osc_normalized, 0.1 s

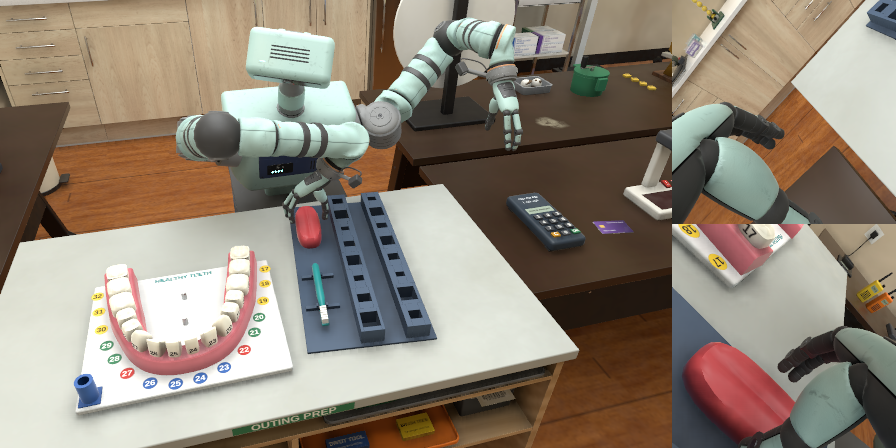R 370 -12 47, 0 0 -100, -11 -99 0, 62, tips 13 2 104, 18 76 105, 4 77 105. L 417 414 221, 0 0 -100, -100 0 0, 81, tips 13 10 103, 18 -89 104, 3 -90 105. Base. Camera 1342 -210 733, -79 21 -58, 26 97 0

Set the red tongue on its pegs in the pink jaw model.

[-0.008, -0.001, -0.051, 0.000, 0.000, 0.000, -0.33, 0.001, 0.020, 0.000, 0.000, -0.020, 0.000, 0.000, -0.021, 0.000, 0.000, 0.000, 0.000, 0.000, 0.000, 0.000, -1.00, 0.000, 0.000, 0.000, 0.000, 0.000, 0.000, 0.000, 0.000, 0.000, 0.000, 0.000, 0.000]
